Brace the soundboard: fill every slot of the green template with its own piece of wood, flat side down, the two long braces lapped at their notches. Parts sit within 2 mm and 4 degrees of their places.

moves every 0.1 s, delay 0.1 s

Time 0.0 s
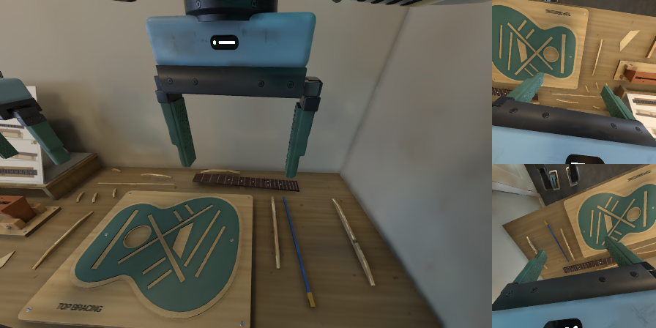C535 R498532289500600501401499515110e569499269 L401545310500600500401500516110e368507244

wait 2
L499500500
L497500499500499500500
L494501498500498499500
L493501498501498499500e497502494
L491501497501497499500e497502493
L490501496500497499500e496503492
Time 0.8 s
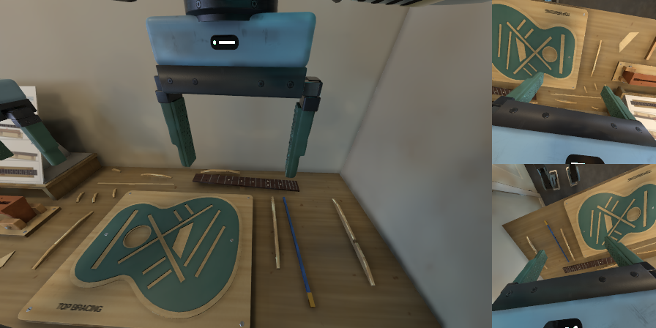C535 R498532289500600501401499515110e569499269 L399546310501600500401501513110e367509243

L488502496500496499500e494506492
L486503496501496499500e494507491
L485504495501496498500e493508489
L485505494500495498500e493509489
L485505493500495497500e492510489
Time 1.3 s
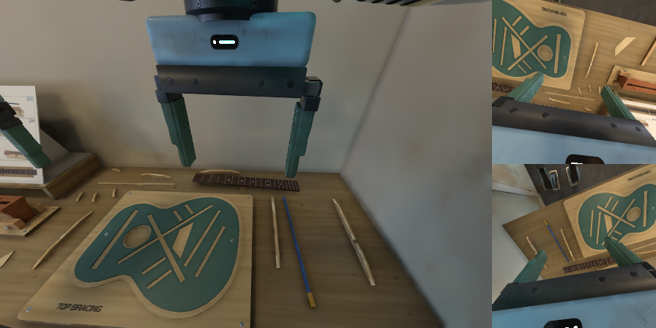C535 R498532289500600501401499515110e569499269 L393547307504600501400503507110e364512238

L485507493500495497500e492513489
L485508494500495497500e492514490
L486511494500495497500e492515491
L487511494500496496500e492516491
L488513495500496496500e493517493
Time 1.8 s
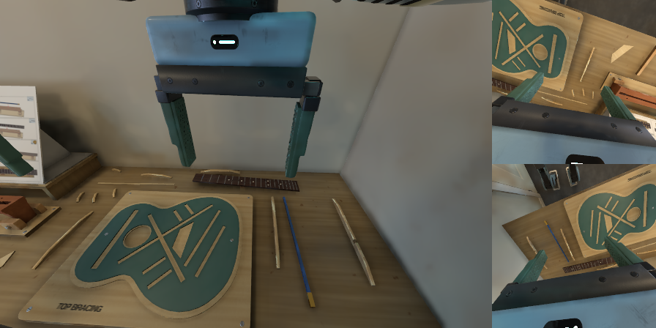C535 R498532289499600501401499515110e569499269 L385551304509600502400509498110e359519232

L490514496499496496500e493519494
L493515496499497496500e494518496
L495516497499498495500e494520497
L497516499499499495500e495520501
L500517501499499496500e495522502
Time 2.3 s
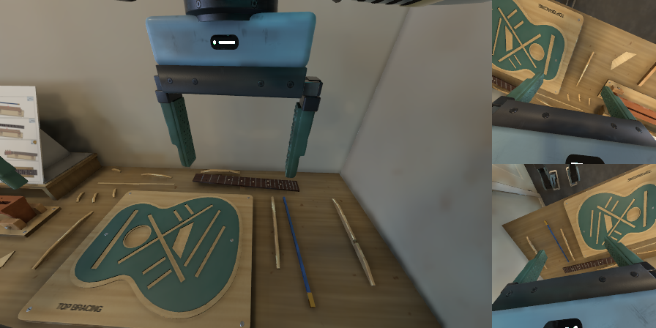C535 R498532289499600501401499515110e569499269 L381559302518598502402518492110e356529229

L502517502499500496500e496521504
L504516503499501496500e497521505
L507514505499502497500e499517510
L509513506499502498500e499517511
L511512506499502498500e500515513
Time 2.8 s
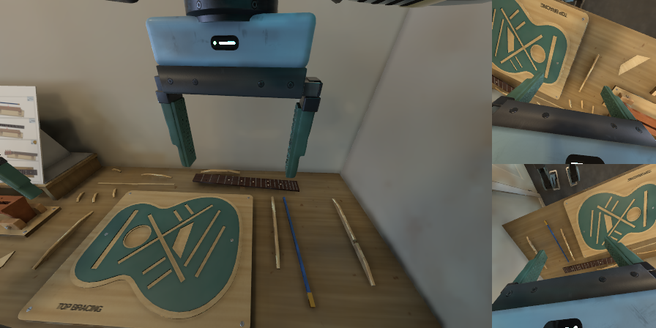C535 R498532289500600501401499516110e569499269 L383567304525597501403525493110e354540232

L512510508499503498500e501512515
L513510508499504499500e501510515
L514507509500504500500e502508516
L514506509500504501500
L514504509500504501500
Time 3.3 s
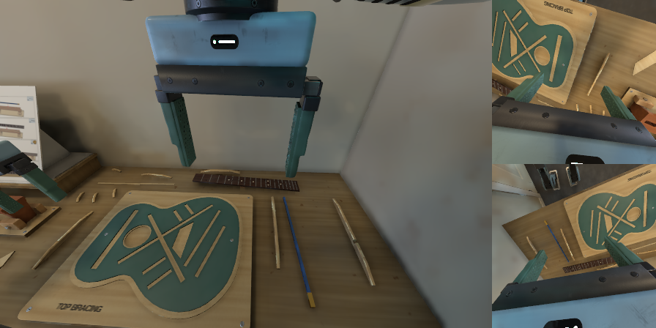C535 R498532289500600501401499516110e569499269 L390572308526596498404526498110e354546239

L514502509500505502500e504503517
Re501498499 L513500508500505503500e505499516
L513499508500504503500e505497516
Re500500499 L513497509501504504500e505495515
L511496508501504504500e506494514
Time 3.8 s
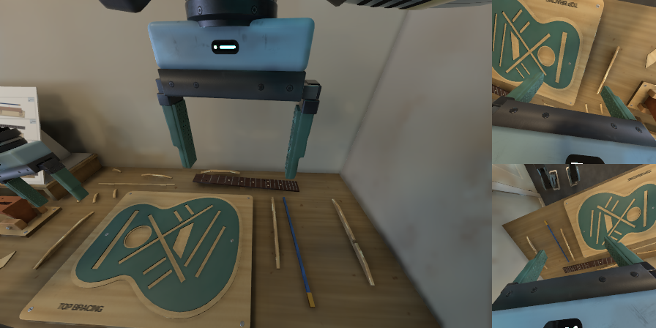C535 R498532289500600501401499516110e569499269 L397573313522597496403522506110e357548248

Re500500499 L509496506501503505500e505493512
L508496506501503505500e506492511
L507495506501503505500e506491510
L506494505501502505500e505490508
L504494504501502504500e504490506
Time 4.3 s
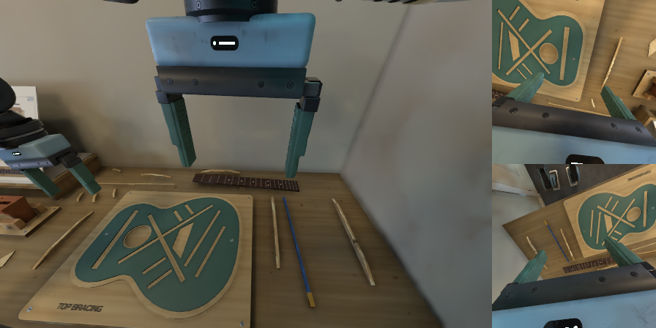C535 R498532289500600501401499515110e569498268 L401570316512599496402513512110e359544254

L503495503501502504500e503493505
L503495503501501504500e503492504
Re500503502 L502495503501501504500
L501495503501501503500
L501496502501501503500e502494502
